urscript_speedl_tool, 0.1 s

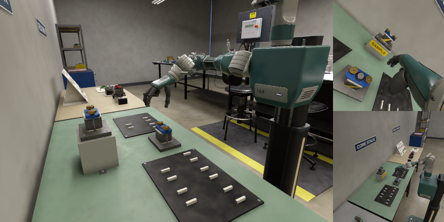R -49 230 814, -24 97 -5, -87 -24 -44, 80, tips 15 -1 125, 24 94 125, 6 94 125, -10 40 66, -21 39 60. Base. Camera 390, -1 31 95, 100 3 0

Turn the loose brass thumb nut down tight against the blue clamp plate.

halt
